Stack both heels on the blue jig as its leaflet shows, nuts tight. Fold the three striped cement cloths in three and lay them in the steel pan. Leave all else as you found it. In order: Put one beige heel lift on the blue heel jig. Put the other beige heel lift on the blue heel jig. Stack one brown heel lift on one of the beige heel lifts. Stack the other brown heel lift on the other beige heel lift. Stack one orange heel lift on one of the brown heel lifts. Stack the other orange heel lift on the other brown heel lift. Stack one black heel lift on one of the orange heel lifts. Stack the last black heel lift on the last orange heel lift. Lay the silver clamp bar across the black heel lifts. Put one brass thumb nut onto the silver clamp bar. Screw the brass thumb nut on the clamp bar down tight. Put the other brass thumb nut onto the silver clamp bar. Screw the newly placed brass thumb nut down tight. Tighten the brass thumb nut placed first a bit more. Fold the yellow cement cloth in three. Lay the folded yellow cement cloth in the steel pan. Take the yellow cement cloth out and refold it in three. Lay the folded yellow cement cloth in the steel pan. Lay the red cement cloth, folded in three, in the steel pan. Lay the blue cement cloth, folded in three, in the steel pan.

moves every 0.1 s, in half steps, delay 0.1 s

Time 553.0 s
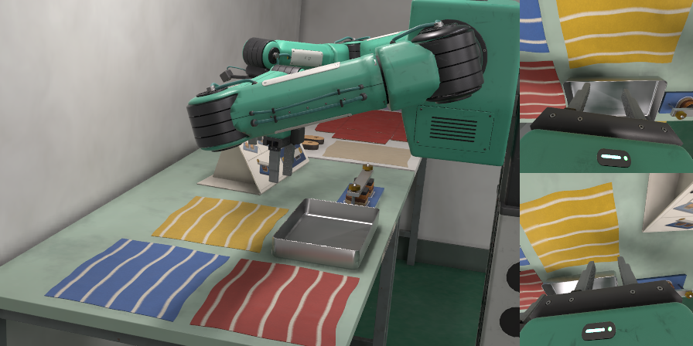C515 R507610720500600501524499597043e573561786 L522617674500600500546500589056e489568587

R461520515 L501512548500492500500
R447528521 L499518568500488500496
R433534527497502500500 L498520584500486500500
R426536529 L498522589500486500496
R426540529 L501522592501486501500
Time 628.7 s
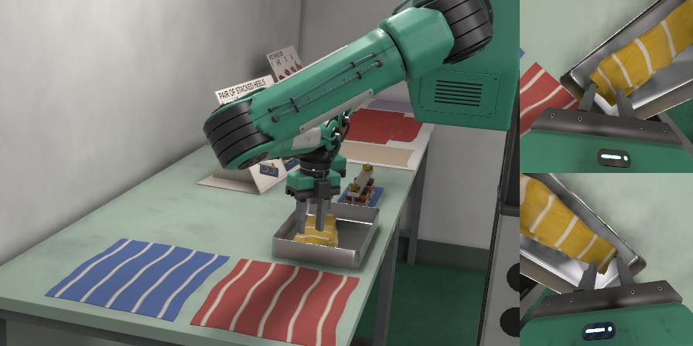C515 R549640695500600500439499579037e584569779 L539640650500600501589500545039e498570568

R506500497500464500500 L506500500500530500500
R506500497500464500500 L507500498500530500500
R504500498500464500500 L508500500500530500500
R503500497500464500500 L508500500500530500500
R506500497501466499500 L507500498500530500500
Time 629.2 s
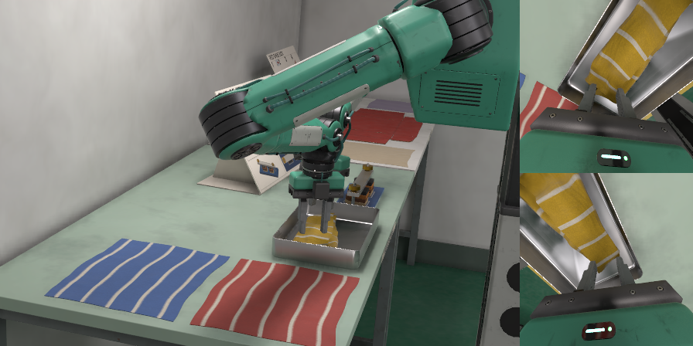C515 R549640694499600500414499551037e581566780 L540640651500600500599500514039e496566572

R504500496501466499500e482486502 L507500498500530500500
R504500496500464500500 L507502498500530500497
R503502497500466500500 L507504498500530500500
R504506498500470500500 L507506498500526500500
R503518500500480500500 L506518500501518501500
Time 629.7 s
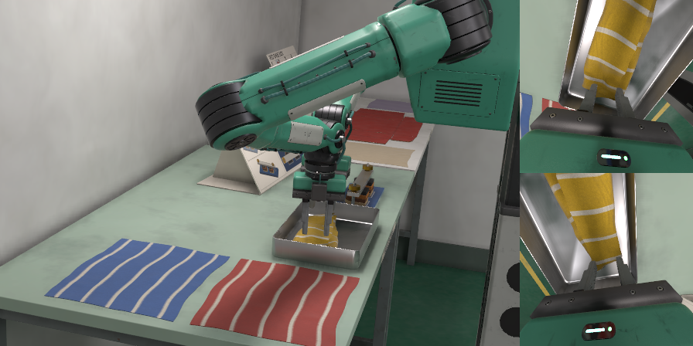C515 R550641694500600500402500522037e578564780 L542641651501600500599499487036e494563575

R503530500500490500500 L504530498501510501500
R501532499500496500500 L503532497
R501526499 L501524499
R501518499 L501518499
R501510499500500500497 L501512499e507512496
